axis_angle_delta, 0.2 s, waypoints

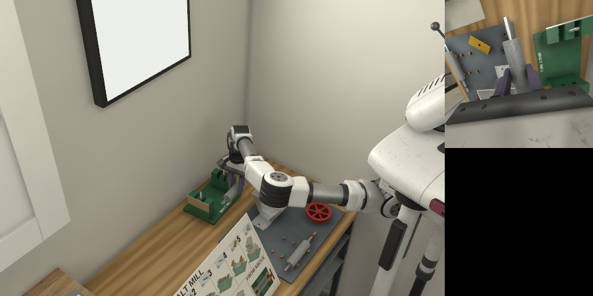R 744 187 173, -12 17 -98, 96 29 -7, 31. Base. Camera -269 1091 1432, 61 -50 -62, -63 -78 1

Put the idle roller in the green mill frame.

position: 5.6 0.7 0.0; rotation: 0.54 -0.81 0.24 2.1; gripper: 0.0
base: 0.0 0.0 0.0
